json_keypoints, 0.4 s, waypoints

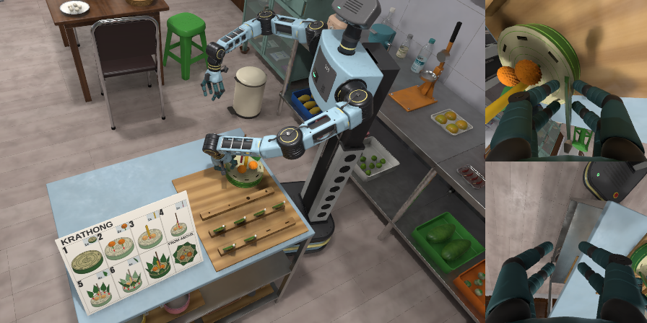R 516 -263 952, 5 17 -98, -59 80 11, 36, tips 19 -26 131, 19 26 131, -19 26 131, -19 -26 131. L 497 121 877, -37 -26 -89, 93 -6 -37, 18, tips 19 17 131, 19 -17 131, -19 -17 131, -19 17 131. Base. Camera 749 1115 2076, -20 -63 -75, -98 18 11
{"right": {"points": [511.0, -282.8, 1070.3, 532.9, -284.8, 949.1, 500.0, -240.2, 955.2], "thumb": [18.6, -26.2, 131.3], "index": [18.6, 25.7, 130.8], "middle": [-18.6, 25.7, 130.9], "ring": [-18.6, -25.9, 130.9]}, "left": {"points": [542.1, 153.1, 983.4, 514.6, 120.2, 869.7, 479.6, 122.4, 883.8], "thumb": [18.7, 17.2, 130.8], "index": [18.6, -16.9, 131.0], "middle": [-18.6, -16.8, 130.9], "ring": [-18.6, 16.8, 130.9]}, "base": [0.0, 0.0, 0.000]}

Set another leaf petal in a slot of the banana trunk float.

{"right": {"points": [511.0, -282.9, 1070.3, 533.0, -285.1, 949.1, 500.0, -240.2, 955.2], "thumb": [18.6, -26.3, 130.5], "index": [18.6, 26.4, 130.7], "middle": [-18.6, 25.3, 130.9], "ring": [-18.6, -25.4, 131.1]}, "left": {"points": [564.7, 162.3, 1041.3, 539.3, 128.7, 927.4, 504.2, 128.8, 941.5], "thumb": [18.7, 16.5, 131.3], "index": [18.6, -17.4, 131.0], "middle": [-18.6, -17.3, 130.9], "ring": [-18.6, 17.4, 130.9]}, "base": [0.0, 0.1, 0.000]}
